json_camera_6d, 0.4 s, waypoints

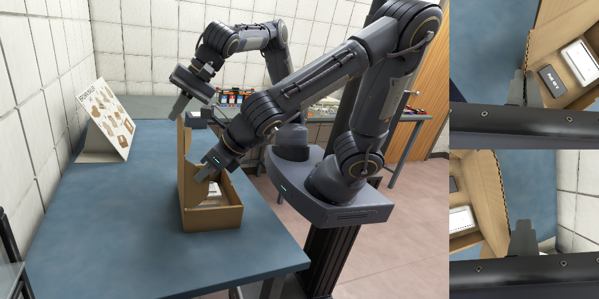R -136 -91 648, -57 79 24, -79 -44 -43, 0. L -58 64 600, -59 60 53, 38 -38 85, 2. Base. Camera 516, 10 -90 -42
{"right": {"position": [-0.136, -0.091, 0.648], "rotation": [0.236, 0.435, -0.869, -0.786, -0.441, -0.434], "gripper": 0.000}, "left": {"position": [-0.058, 0.064, 0.600], "rotation": [-0.712, -0.702, 0.006, 0.379, -0.377, 0.845], "gripper": 0.002}, "base": [0.000, 0.000, 0.000]}

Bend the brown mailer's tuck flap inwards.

{"right": {"position": [-0.102, -0.087, 0.658], "rotation": [0.237, 0.435, -0.869, -0.785, -0.441, -0.435], "gripper": 0.000}, "left": {"position": [-0.059, 0.066, 0.601], "rotation": [-0.715, -0.699, 0.009, 0.381, -0.378, 0.844], "gripper": 0.000}, "base": [0.000, 0.000, 0.000]}
